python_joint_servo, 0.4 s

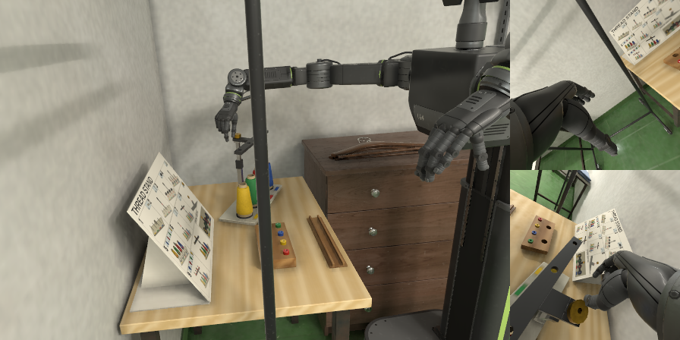R joints 88 42 -87 41 120 -70 -62, 653 -340 271, 0 0 -100, 56 83 0, 20, tips 9 18 104, 13 65 105, 5 36 62, -8 34 55, -18 33 50. L joints 52 118 -40 126 101 -57 20, 369 422 397, 0 0 -100, -100 0 0, 81, tips 13 10 103, 18 -89 104, 3 -90 105, -11 -90 102, -24 -88 86. Torso joints 758. Base. Camera 725 894 605, -11 -93 -35, -99 14 -6
right.servo_j([1.535, 0.737, -1.522, 0.724, 2.098, -1.230, -1.091])
right.gripper.move(0.020)
right.move_thumb(0.009, 0.018, 0.104)
right.move_index(0.013, 0.065, 0.105)
right.move_middle(0.005, 0.036, 0.062)
right.move_ring(-0.008, 0.034, 0.055)
right.move_little(-0.018, 0.033, 0.050)
left.servo_j([0.908, 2.057, -0.699, 2.205, 1.759, -0.987, 0.344])
left.gripper.move(0.081)
left.move_thumb(0.013, 0.010, 0.103)
left.move_index(0.018, -0.089, 0.104)
left.move_middle(0.003, -0.090, 0.105)
left.move_ring(-0.011, -0.090, 0.102)
left.move_little(-0.024, -0.088, 0.086)
torso.move(0.758)
base.move(0.000, 0.000, 0.000)

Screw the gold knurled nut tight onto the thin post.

right.servo_j([1.527, 0.748, -1.503, 0.670, 2.101, -1.266, -1.147])
right.gripper.move(0.030)
right.move_thumb(0.014, 0.007, 0.104)
right.move_middle(0.005, 0.036, 0.061)
right.move_ring(-0.009, 0.034, 0.055)
right.move_little(-0.018, 0.032, 0.050)
left.servo_j([0.911, 2.062, -0.699, 2.211, 1.761, -0.988, 0.346])
